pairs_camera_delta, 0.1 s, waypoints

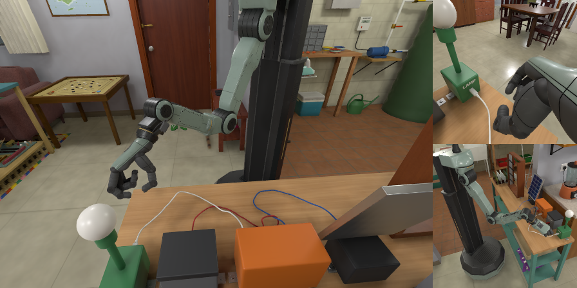R -227 148 578, 23 97 12, -89 26 -38, 15, tips 22 33 128, 23 80 130, 8 53 89, -14 48 80. Base. Camera 557, -1 -84 -55

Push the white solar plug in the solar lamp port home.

done
